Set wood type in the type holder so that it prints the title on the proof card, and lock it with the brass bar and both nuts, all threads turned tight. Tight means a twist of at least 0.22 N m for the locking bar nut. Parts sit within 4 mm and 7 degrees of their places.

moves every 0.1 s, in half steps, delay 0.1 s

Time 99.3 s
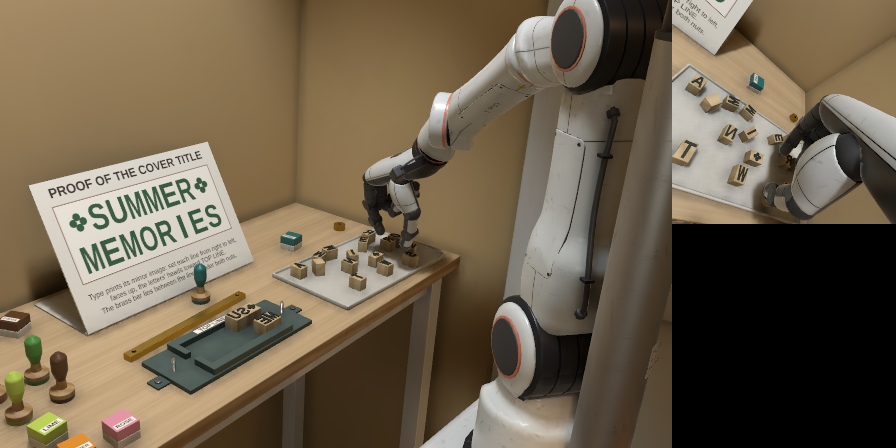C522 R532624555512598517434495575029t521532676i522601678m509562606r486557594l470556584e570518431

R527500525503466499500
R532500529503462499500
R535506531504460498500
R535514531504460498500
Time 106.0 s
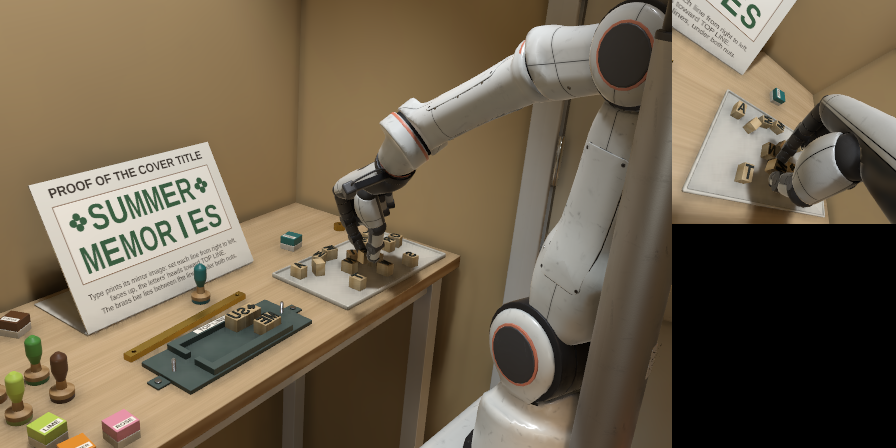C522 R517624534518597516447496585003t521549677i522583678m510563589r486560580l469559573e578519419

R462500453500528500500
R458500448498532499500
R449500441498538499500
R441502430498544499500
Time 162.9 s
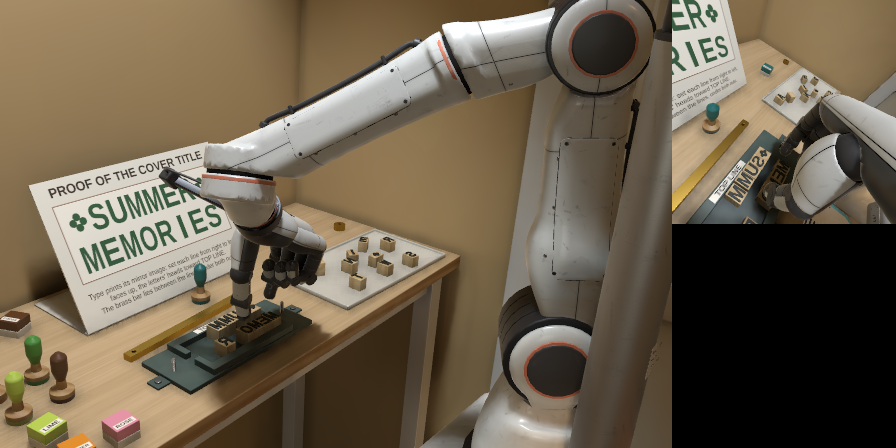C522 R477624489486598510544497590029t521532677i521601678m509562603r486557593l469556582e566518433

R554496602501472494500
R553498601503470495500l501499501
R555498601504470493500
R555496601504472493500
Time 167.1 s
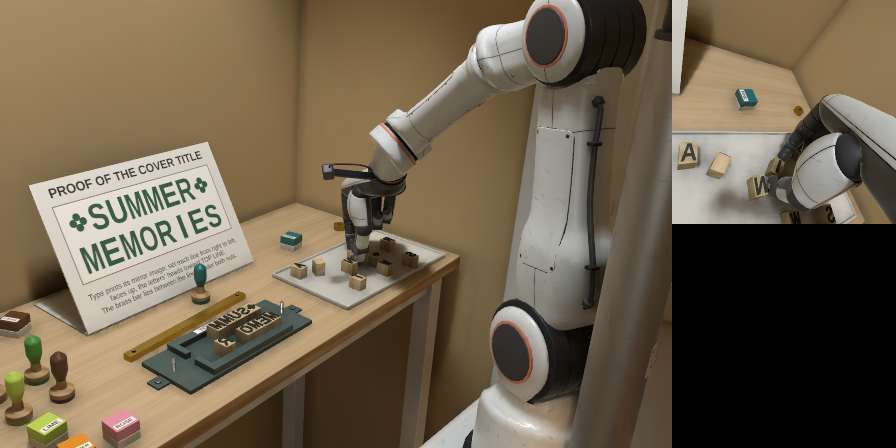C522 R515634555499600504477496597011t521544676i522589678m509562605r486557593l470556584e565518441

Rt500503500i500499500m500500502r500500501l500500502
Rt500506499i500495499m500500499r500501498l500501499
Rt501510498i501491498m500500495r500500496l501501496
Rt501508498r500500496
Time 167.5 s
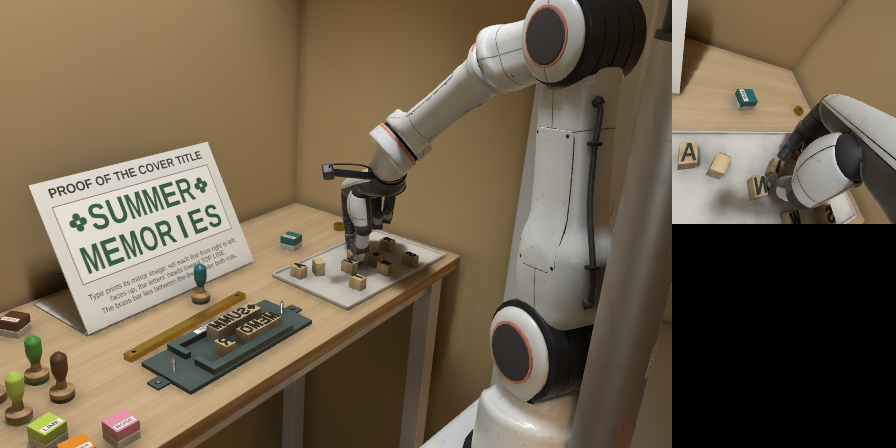C522 R515634555499600504477496597009t522545676i522589678m509562603r486558591l469556582e565518441

Rt501510498i501491498m500500496r500500496l501501497
Rm500500496r500500496l501501497
Rm500500496r500501496l501501497
Rm500500496r500501496l500501497
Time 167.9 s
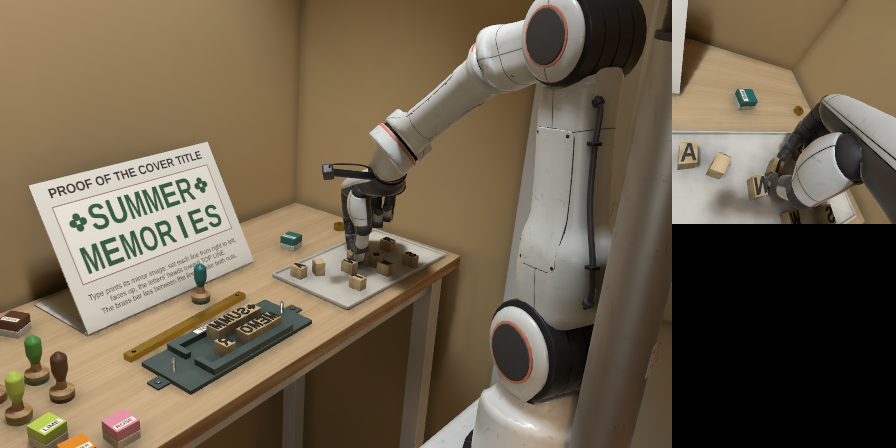C522 R515634555499600504477496597009t522546677i522588678m509562597r486557586l470557578e565518441

Ri501491497m500500496r499501496l500501497
R501492498m500500496r499501496l500501497
R501480498m500500496l500501497
R499466497500502500500
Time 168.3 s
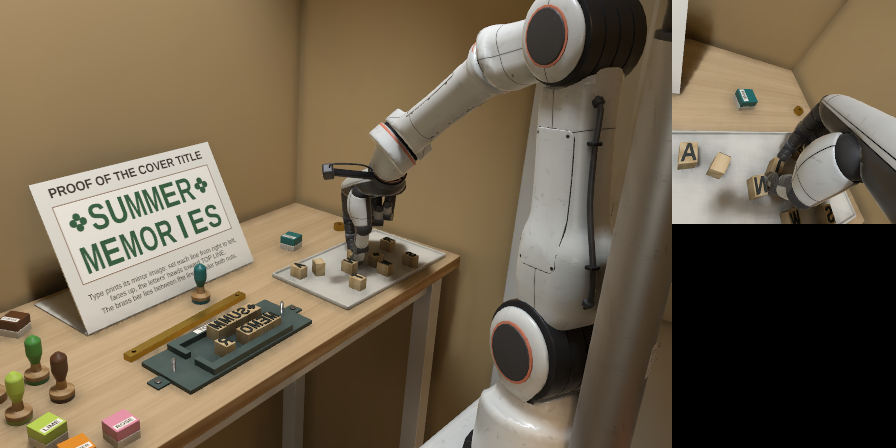C522 R515633555499600504477496597009t522546677i522588678m509563592r486559582l469559574e566518439

R499454497m500501497r500502498
R494460487500508500500
R483476470499520502500
R476494457498532499500
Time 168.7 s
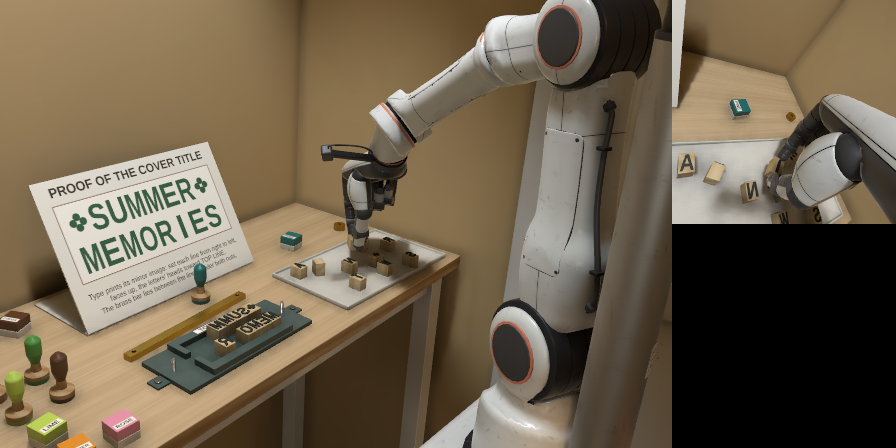C522 R514624553499600505482495598009t522546677i522588678m509564589r486560580l469559572e568518434

R470498448498540499500
R465500441498546499500
R462500434498552499500
R456502424498560499500
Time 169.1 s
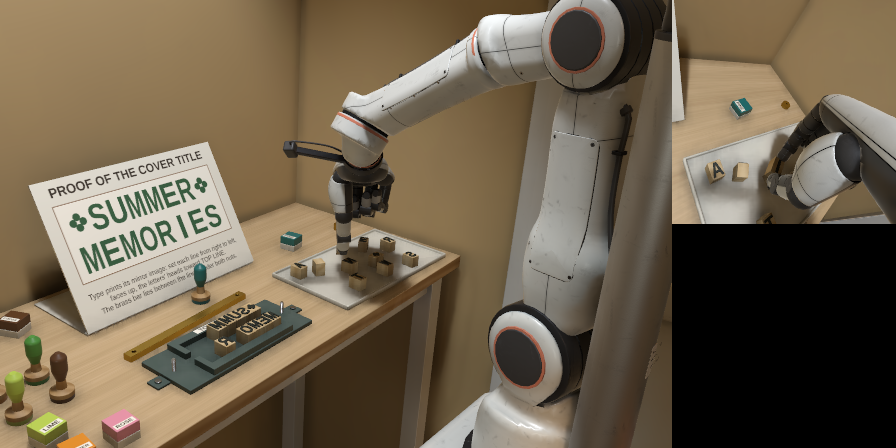C522 R508624543500600505510495599009t522546677i522588678m509564589r486560580l469559572e569518433

R450502414497564498500
R446504409495568497500
R443504406494574499500
R444504404494574499500
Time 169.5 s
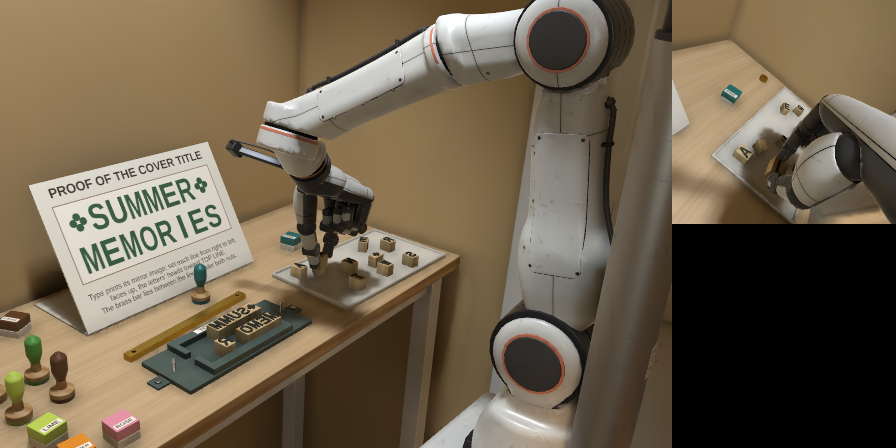C522 R496623523502600506561494579009t522546677i522588678m509564589r486560580l469559572e556519440

R443504398494578499500
R441504397494578499500
R443504398493578501500
R442502396493580501500
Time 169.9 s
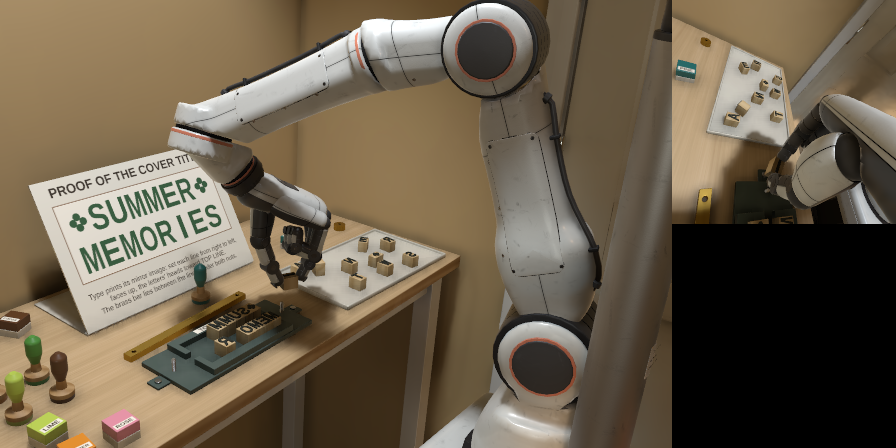C522 R483623501504600504595495531009t522546677i522588678m509564589r486560580l469559572e537525446

R444502401493578501500
R442502400495578501500
R445502402495576501500
R455500414494566503500
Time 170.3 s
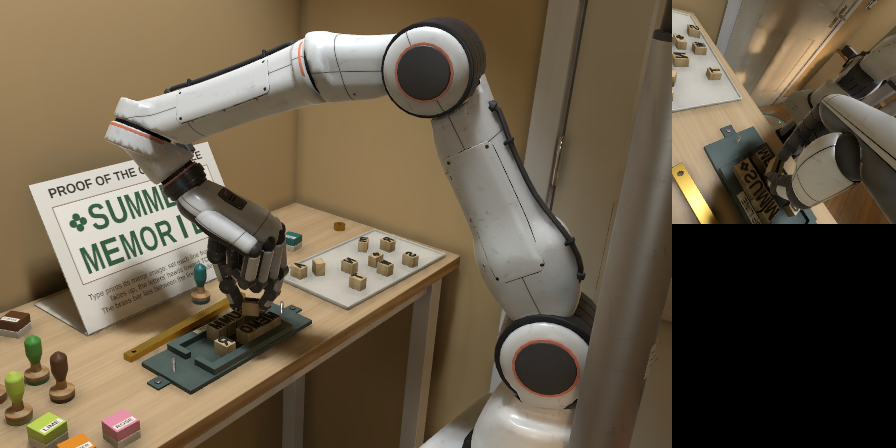C522 R470624479505600502596496472009t522546677i522588678m509564589r486560580l469559572e525531448

R463502431494556503500
R477504455494536503500
R490506478495518504500
R498504492
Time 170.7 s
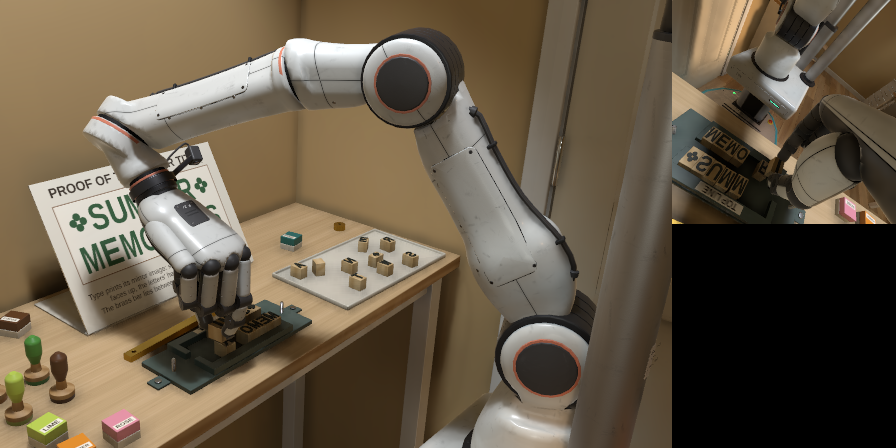C522 R463625466505600499581495442009t522546677i522588678m509564589r486560580l469559572e523532449

hold
hold
hold
hold
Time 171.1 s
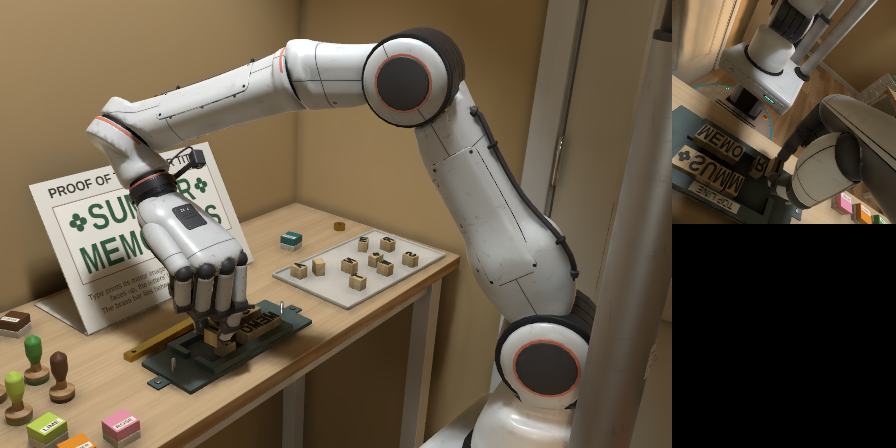C522 R462625465503600497580496440009t522546677i522588678m509564589r486560580l469559572e523532449

hold
R504498500
hold
hold
hold
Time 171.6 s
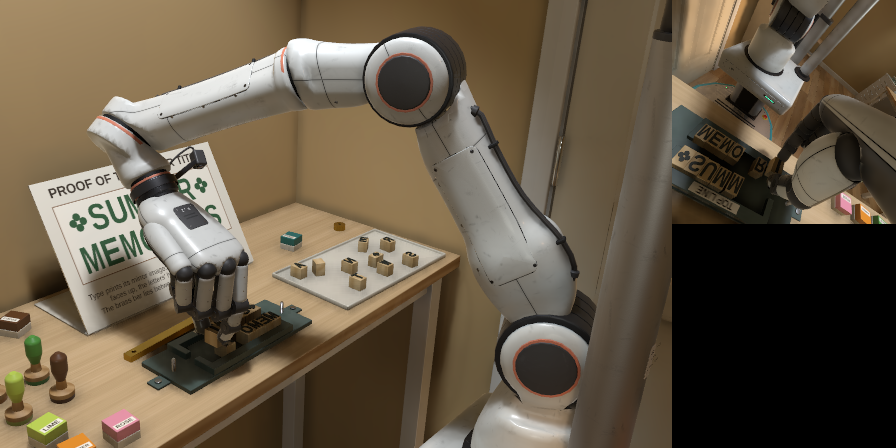C522 R463625465503600497580496440009t522546677i522588678m509564589r486560580l469559572e524532449

R501502498503500499500
R499506497
R499512497503500499500
R498516499504500500500
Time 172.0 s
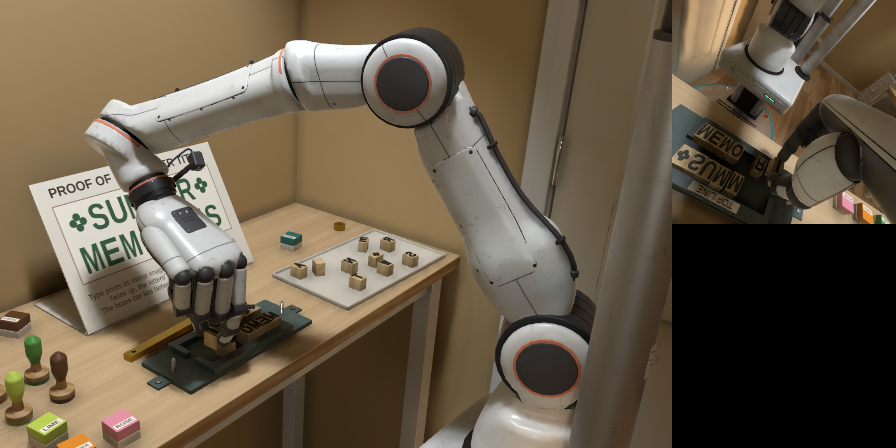C522 R462627465504600499580496439009t522546677i522588678m509564589r486560580l469559572e523532449

R501518498
R503514499
R503508502
R507504504
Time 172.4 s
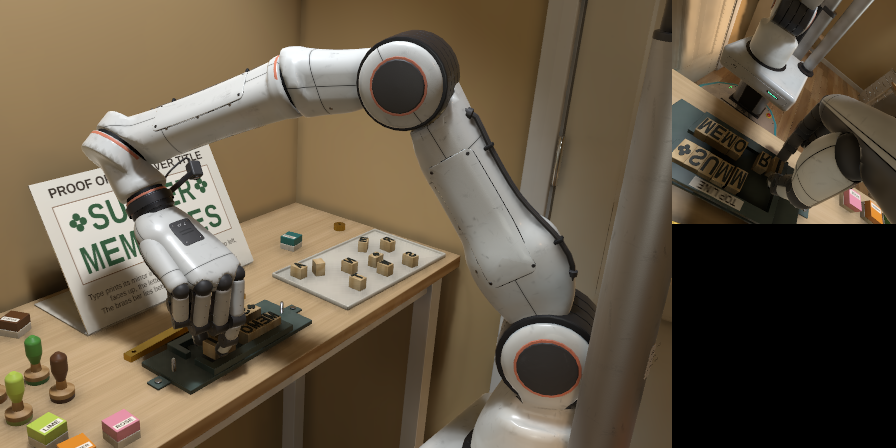C522 R462630465504600501580497439009t522546677i522588678m509564589r486560580l469559572e522533449

R511502509
R514500515
R519500520
R520500521
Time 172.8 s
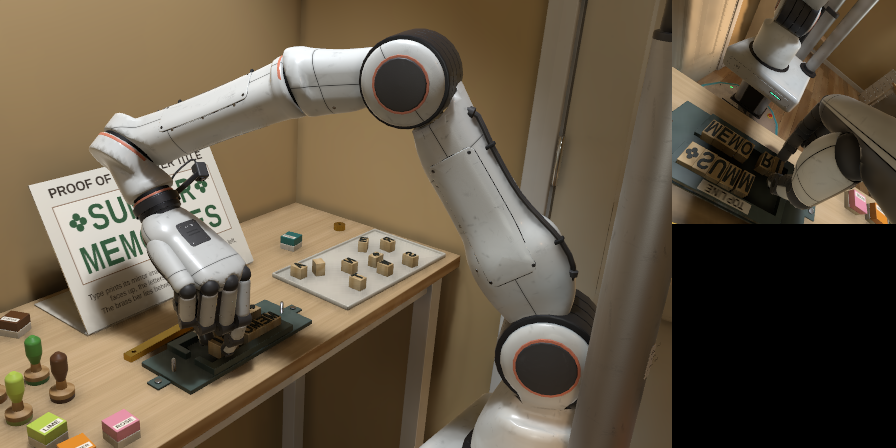C522 R464631468504600500580497440009t522546677i522588678m509564589r486560580l469559572e523532449

R518500517
R512500511
R508500507
Rt501508498i501494499
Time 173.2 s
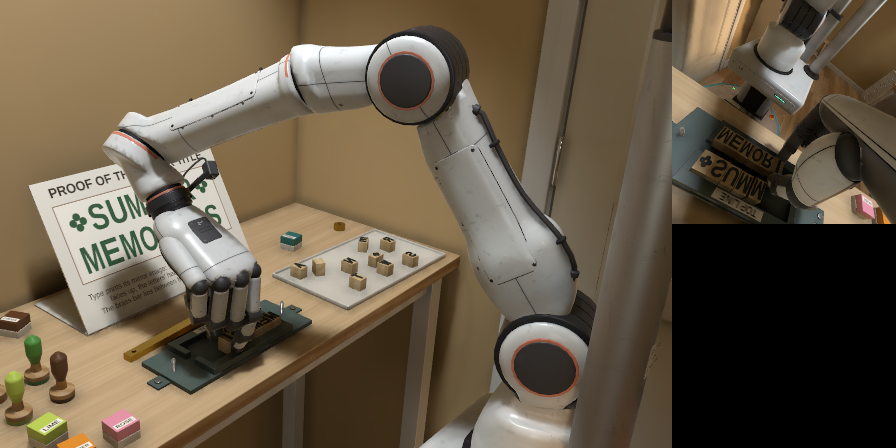C522 R467632471504600500580497440009t522545677i522588678m509564589r486560580l469559572e525532450

Rt500503499i500498499
Rt500499500i500501500
Rt500498500
Rt500498500i500502500
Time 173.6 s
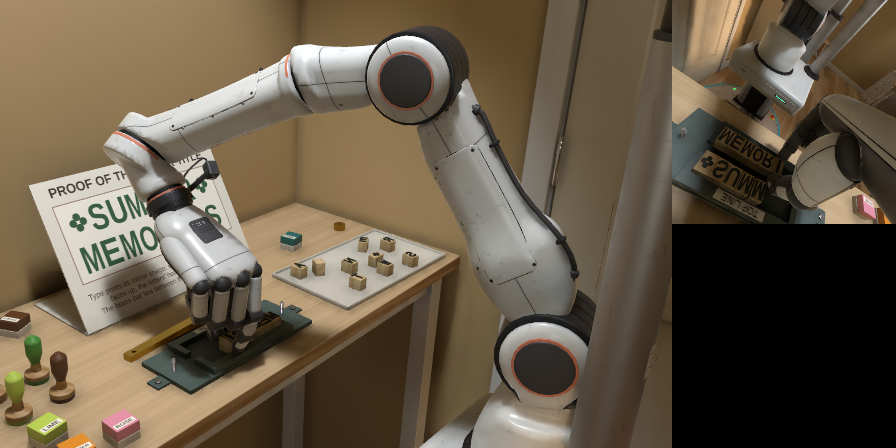C522 R467632471504600500580497440011t521544677i522589678m509564589r486560580l469559572e525532450

Rt500498500i500502500
Rt500497500i500503500
Rt500497500m500499503r500499502l500499502
Rr500496504
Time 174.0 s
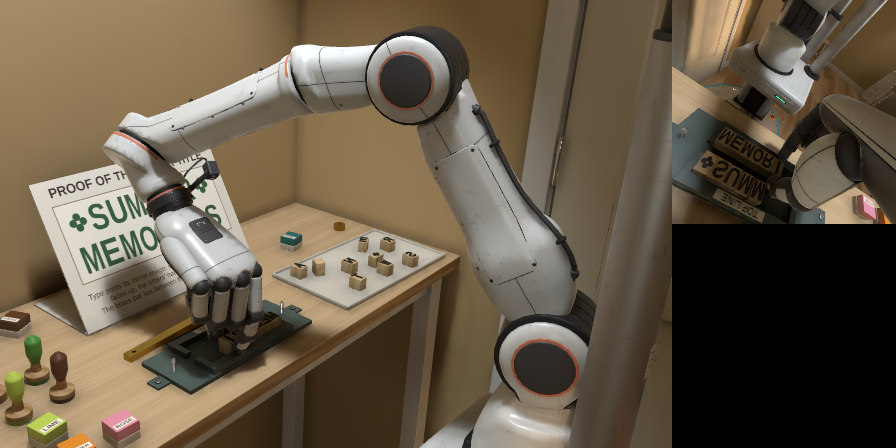C522 R467632471504600500580497440016t521541677i522592678m509563589r486560580l469559573e525532450

Rm500499510r500498508l501497507
Rm500499507r500499506l501498504
Rr500500505l502497505
Rm500498505r500500503l501498504
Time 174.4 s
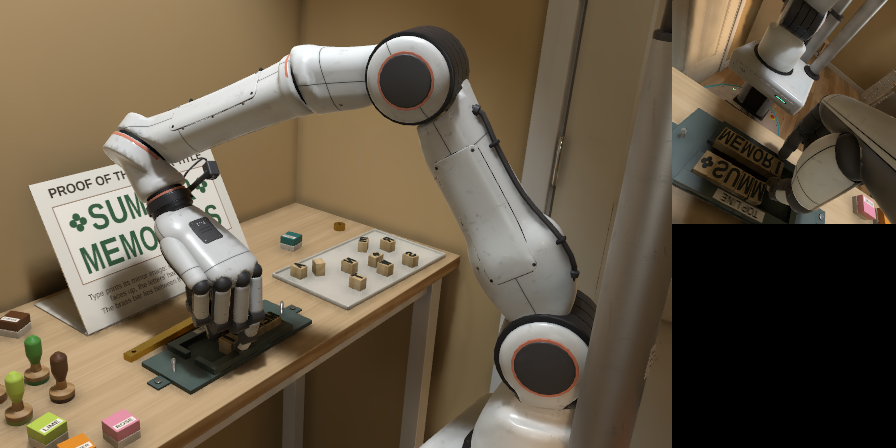C522 R467632471504600500580497440016t521540677i522593678m509561598r486557588l470556579e525532450

Ri499500500m500498505r500500503
Rr500500503l500500503
R503496499m499501503r500500503
R503486499r500500503l500501502
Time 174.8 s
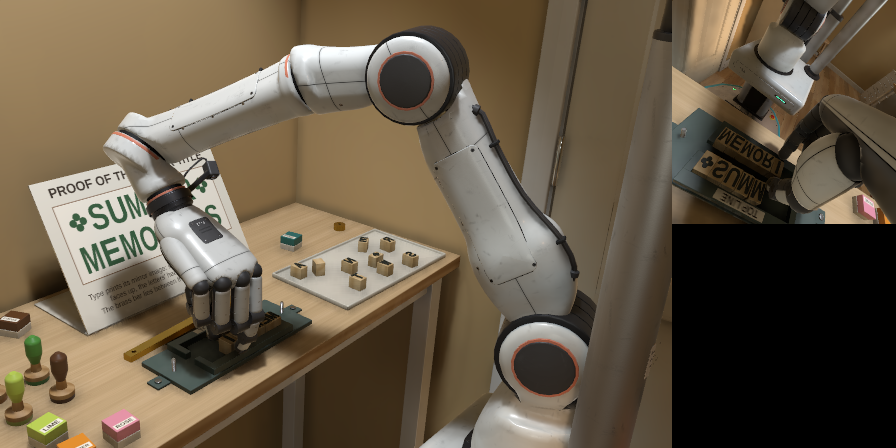C522 R467632471504600500580497440016t521540677i521594678m509559603r486557592l470555583e525532450

R503476499
R502466501m500502502
R504464505500498500500t500497500i500502500
R513474517498490499500t500492500i500507500
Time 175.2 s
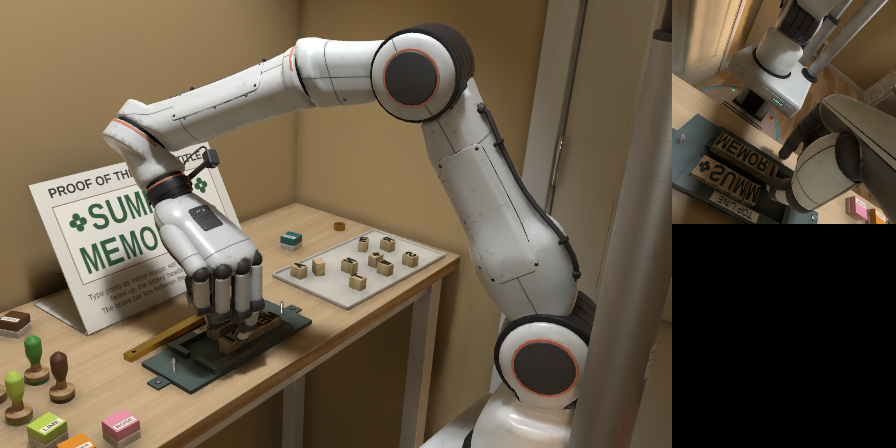C522 R467625471503600500580497440017t521539677i521594678m509561605r486557594l470555584e526530450

R521490535500480500500
R534498561500466500500
R545500583501452498500
R551500596501444498500
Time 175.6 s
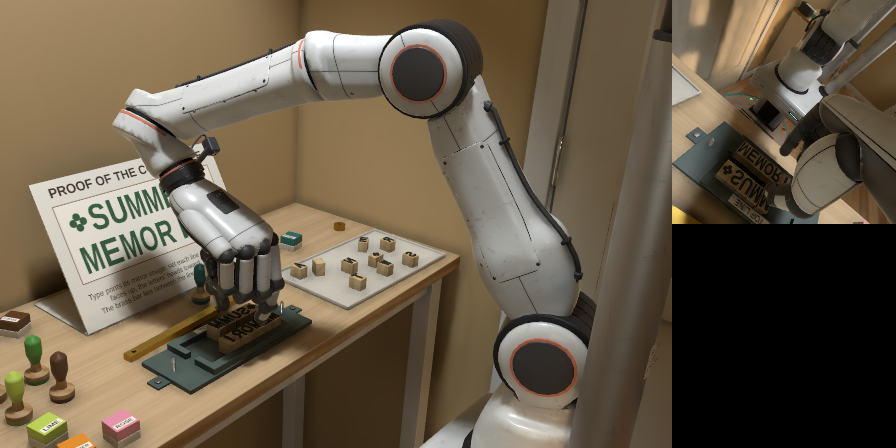C522 R472624481503600500590497457028t521532677i522600678m509562605r486557594l470555584e528530450

R554500600503442499500
R555498601504442498500
R556498603504440498500
R554498600504440498500
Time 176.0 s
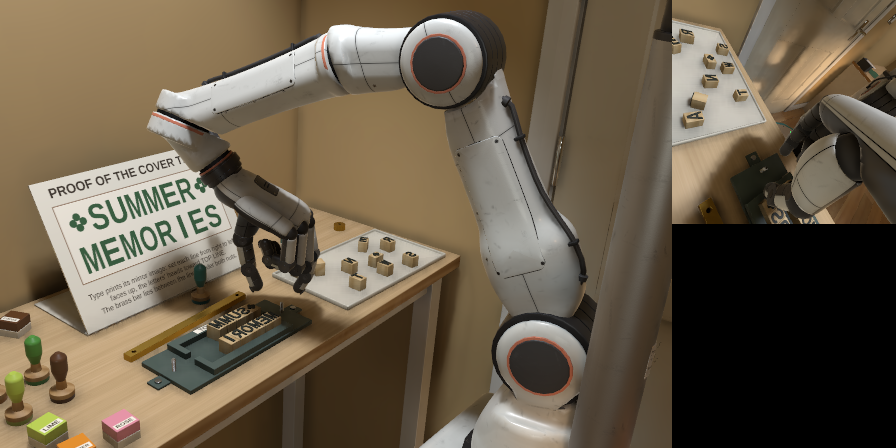C522 R485624506503600500600497506028t521532677i522601678m509562605r486557594l470555584e536526451

R554498600504442498500
R556498603505440499500
R556498603504440500500
R555496601504440500500
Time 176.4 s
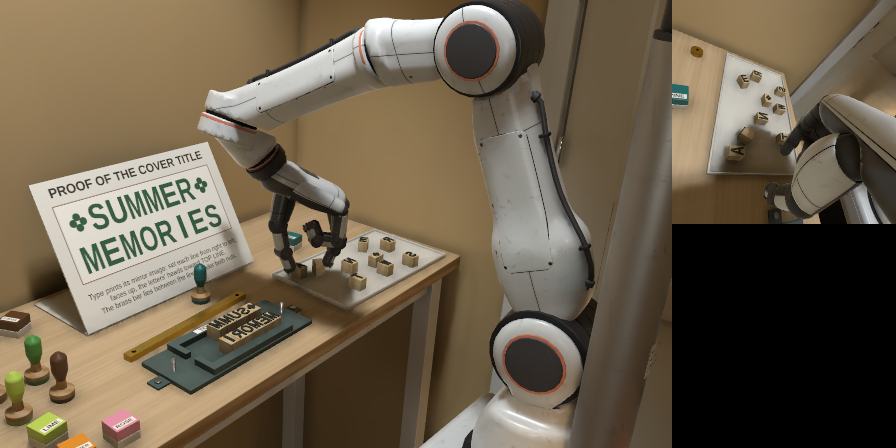C522 R497624528502600501587497549028t521532677i522601678m509562605r486557594l470555584e546522449

R555496601504440500500
R554498600505442499500
R554498602505442499500
R554496600506442501500
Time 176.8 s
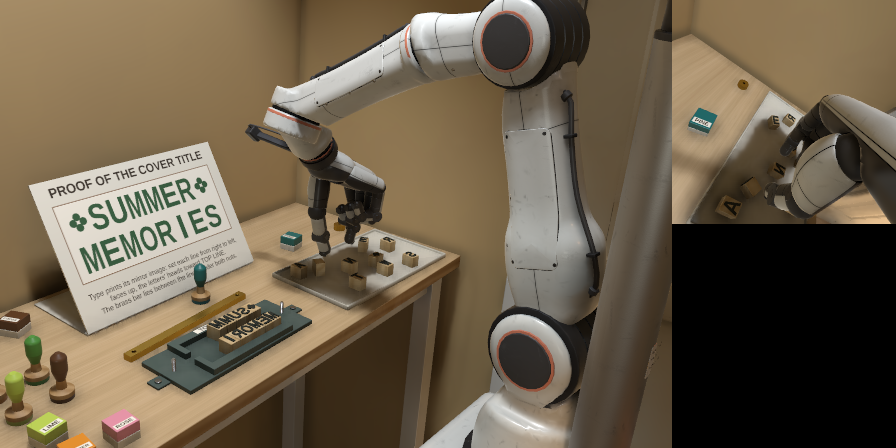C522 R507624547503600501561497579028t521532677i522601678m509562605r486557594l470555584e554520448

R552496594506444501500
R547502582506452501500
R538508567506462501500
R523512541506476501500
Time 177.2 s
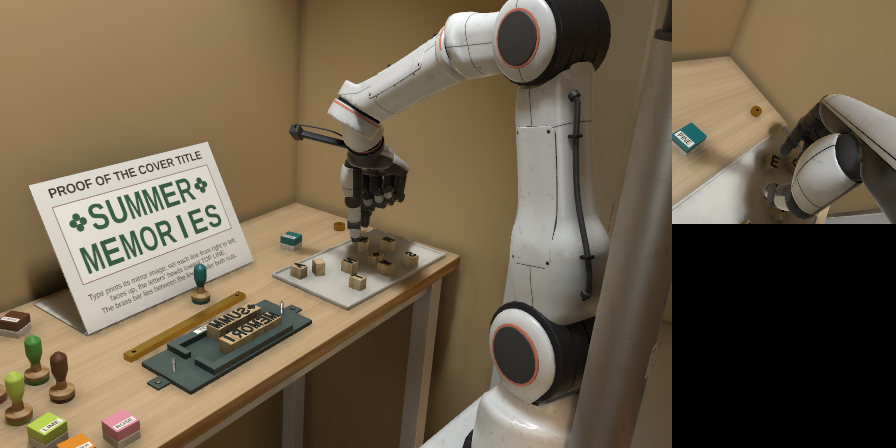C522 R518625568502600502523498597028t521532677i522601678m509562605r486557594l470555584e560520450

R511514518506490501500
R502508504
R502500501503500502500
hold
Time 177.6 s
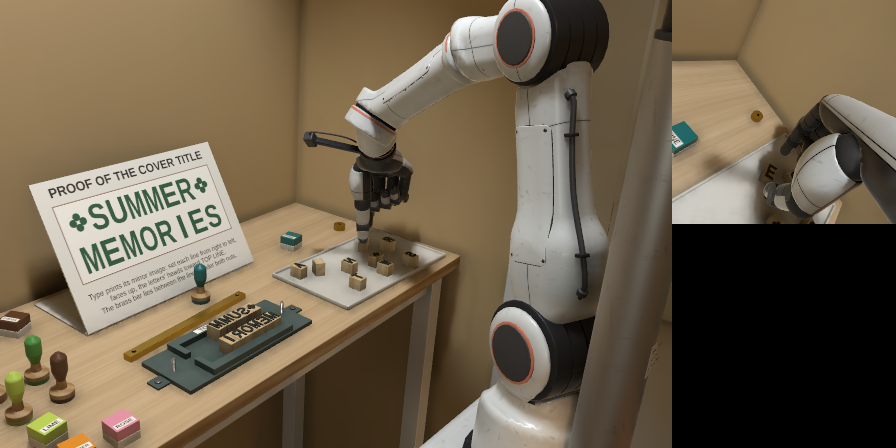C522 R520627571501600504518496598028t521532677i522601678m509562605r486557594l470555584e560520451

hold
hold
hold
R498500499
hold
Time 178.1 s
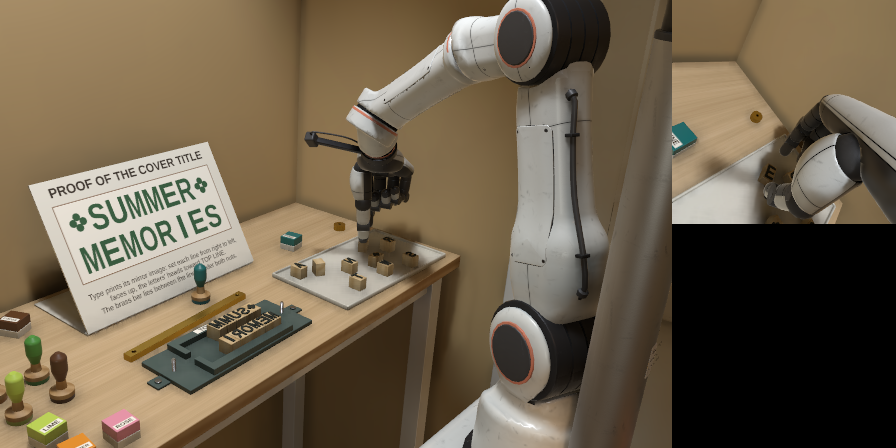C522 R520627571500600505518495598028t521532677i522601678m509562605r486557594l470555584e560520451

R499498497
hold
hold
hold
R501506498t500507500i500495500
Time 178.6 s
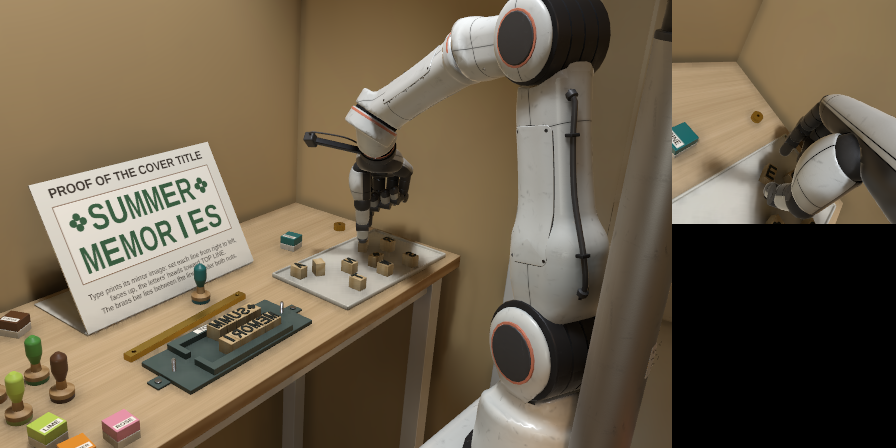C522 R519627571500600505518495598028t521532677i522601678m509562605r486557594l470555584e560520451

R501514498
R501520498i500495500
R501520498500502500500i500498500
R503518499t500505499i500495499m500500498r500500498l500500499
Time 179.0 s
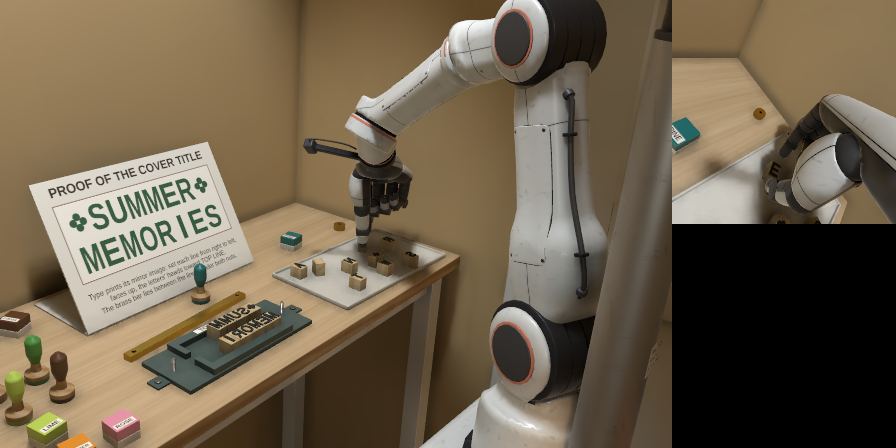C522 R520631570500600504518496598019t521539677i522596678m509562605r486557594l470555584e559520452

R501512498t500501500i499499500m500500501r499500500l500500501
R501506498t500504499i500495499m500500499r500500499l500500499
Rt500498500i499500500m500500501r500500501l501500501
hold
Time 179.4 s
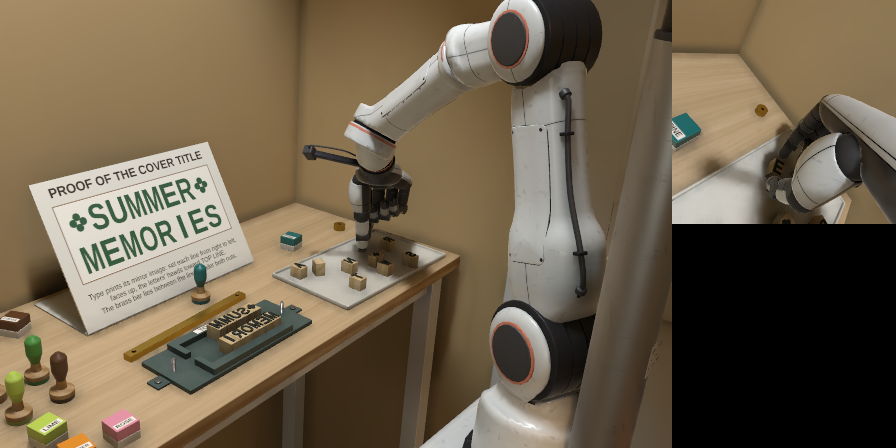C522 R520633570501600504519496598015t521541676i522593678m509562604r486557593l470555584e559521453

Rt500501501i500499501
Rt500504500i500496500
Ri500495500
Rt500505500i500494500
Ri500495500
